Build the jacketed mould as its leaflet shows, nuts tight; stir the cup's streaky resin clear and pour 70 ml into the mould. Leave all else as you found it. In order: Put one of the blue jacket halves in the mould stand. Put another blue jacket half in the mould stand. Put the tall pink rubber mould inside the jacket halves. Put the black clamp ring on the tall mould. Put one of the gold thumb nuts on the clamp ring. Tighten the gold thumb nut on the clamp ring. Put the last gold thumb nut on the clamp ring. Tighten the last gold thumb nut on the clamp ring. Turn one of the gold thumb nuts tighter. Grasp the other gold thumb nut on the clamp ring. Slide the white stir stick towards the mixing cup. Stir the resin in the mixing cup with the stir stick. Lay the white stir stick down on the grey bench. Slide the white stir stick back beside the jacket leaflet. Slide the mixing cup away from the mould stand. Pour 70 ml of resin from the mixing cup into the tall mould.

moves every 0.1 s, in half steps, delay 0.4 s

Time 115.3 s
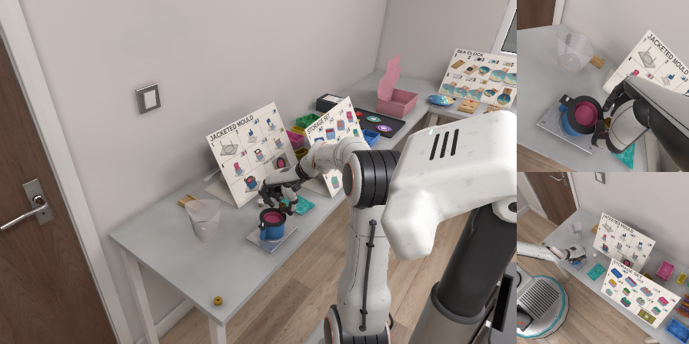C534 R520699485501600501421500561011t526544654i525591656m509562605r486557593l469555585e553590376

R529500515
R510500519i500496499
R473500534
R457500526
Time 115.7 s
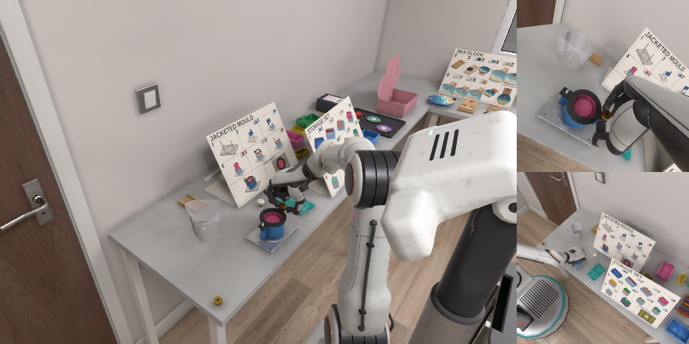C534 R524699487500600500421500561014t525543654i525594657m509562605r486557593l469555585e554590378

R474498500i500500499
R488496477i500501500
R485498470t503503499
R476500474
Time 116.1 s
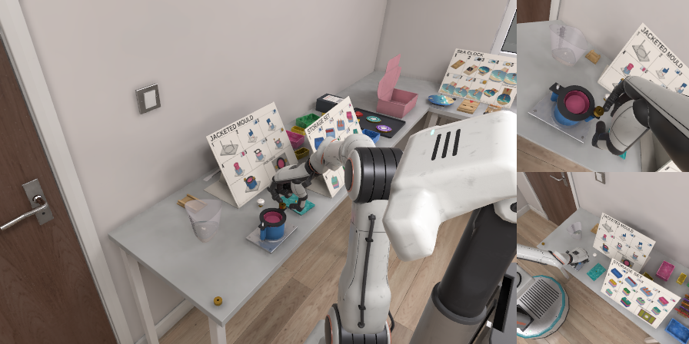C534 R525699492500600500421500561014t524542655i524591657m509562605r486557593l469555585e554591382

R469498483t506506498
R488498479t505508498
R527498466t503510497
R543498470t500505498i500499500
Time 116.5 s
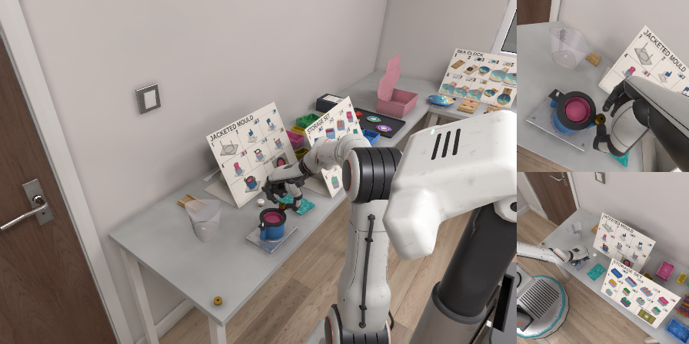C534 R521699490500600500421500561018t521537656i525592656m509562605r486557593l469555585e554591381

R526498496t498499500
R510500519t498497501
R514500527
R524500524
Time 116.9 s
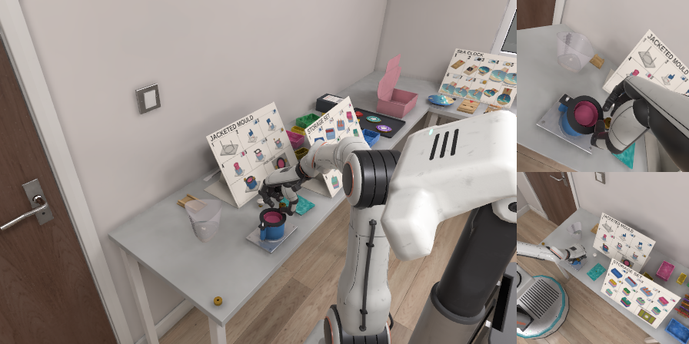C534 R520699485501600501421500561012t527544654i525592657m509562605r486557593l469555585e553590376

R529500515
R510500517
R473498532i500495498
R457498534
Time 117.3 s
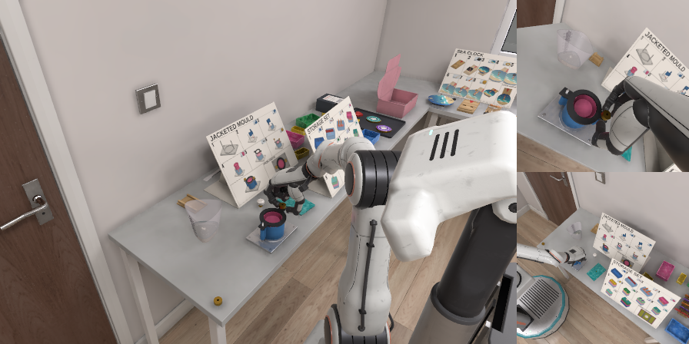C534 R524699487500600500421500561014t525543654i525593657m509562605r486557593l469555585e554590378

R474500520i500499500
Rt500502500i500501500
hold
Rt502504499
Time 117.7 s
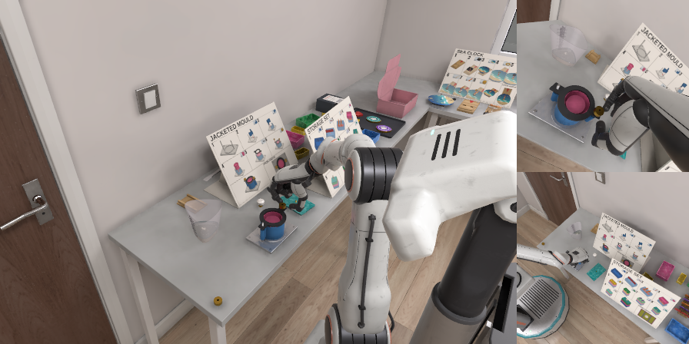C534 R525699492500600500421500561013t525542654i524591657m509562605r486557593l469555585e554591382

R497498490
R498498478
R493500471t503504499
R485500468t505504499
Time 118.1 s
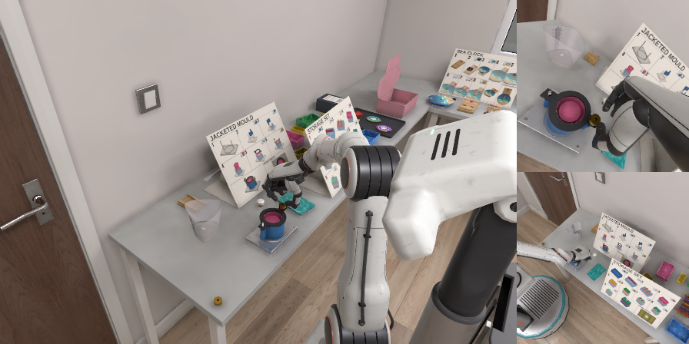C534 R522699495500600500421500561016t523539655i525592656m509562605r486557593l469555585e554592385

R476500472t507505499
R468498481t507508498
R486498479
R527498466t502509497
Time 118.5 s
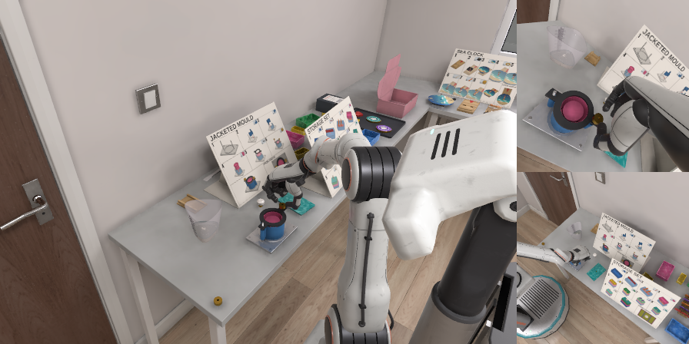C534 R522699492500600501421500561016t520540655i525592656m509562605r486557593l469555585e554591382

R545498470t500504498
R526498498t498498500
R510500519t497496501
R514500525t497496502
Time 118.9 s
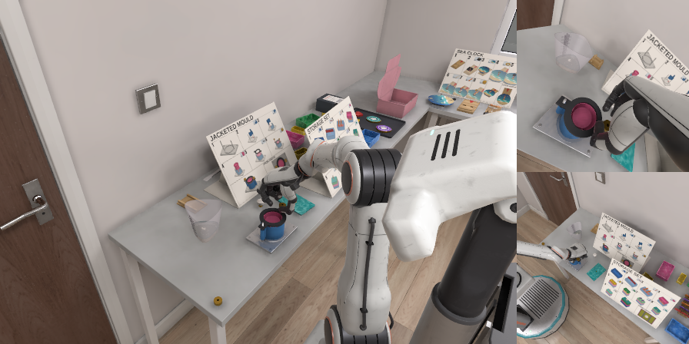C534 R517699487500600500421500561013t527543654i525592656m509562605r486557593l469555585e553590378

R522500522i499498500
R529498515i500497500
R510500517i500496499
R473500532i501495499
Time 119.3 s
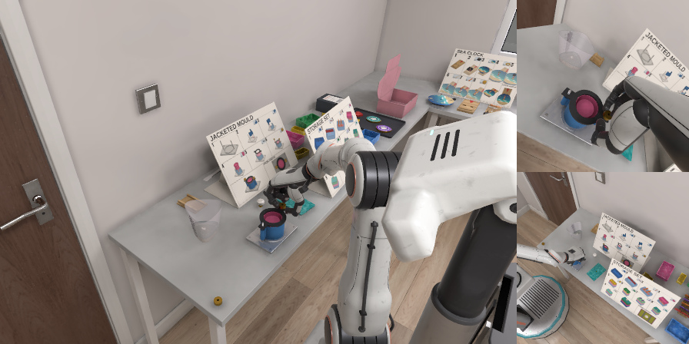C534 R523699485500600501421500561012t526544653i525593656m509562605r486557593l469555585e554590376

R455500528
R474498500i500499500
R488496477i500501500
R485498470
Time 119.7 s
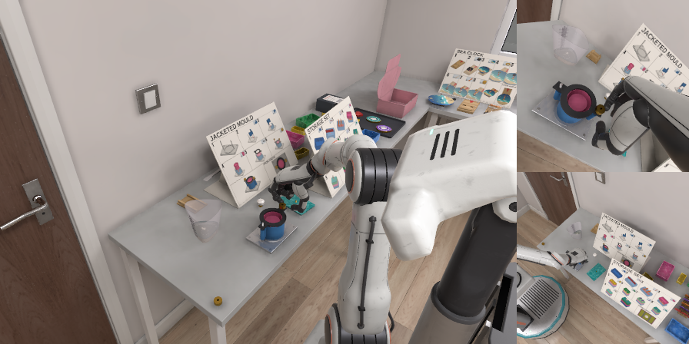C534 R527699490500600500421500561014t524542655i524593657m509562605r486557593l469555585e555591380

R478500474t505505498
R472498481
R488498479t505509497
R525498466t503509497
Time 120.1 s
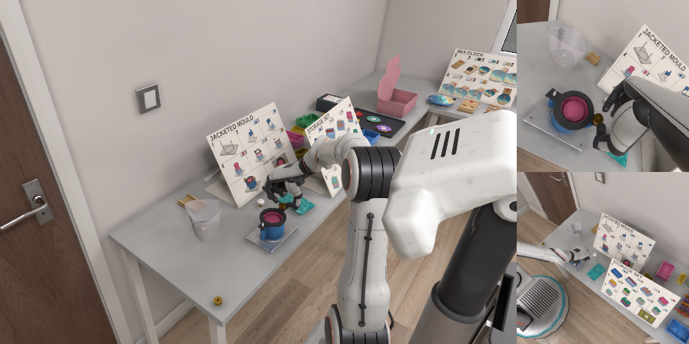C534 R522699492501600500421500561016t521538656i525591657m509562605r486557593l469555585e554591382

R543498470t501506498
R526498496t499499501
R510500519t498497502
R514500527
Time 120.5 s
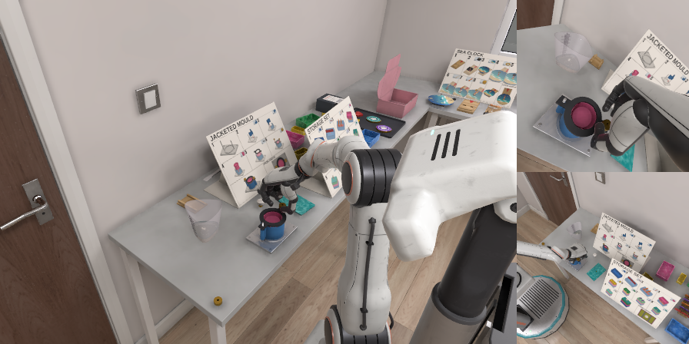C534 R518699487500600500421500561015t526541655i525592657m509562605r486557593l469555585e553590378

R522498522
R529498515t499499500i499497499
R510500517
R473500532i500495499
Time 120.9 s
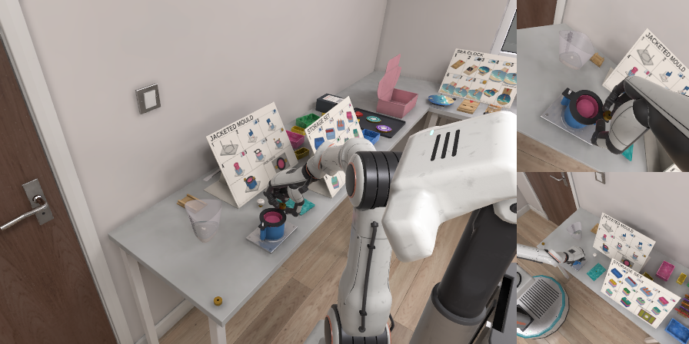C534 R523699485500600501421500561012t526544654i525592657m509562605r486557593l469555585e554590376

R455500528i500497499
R474500500i500499500
R488498477i500501500
R487498471t503504499
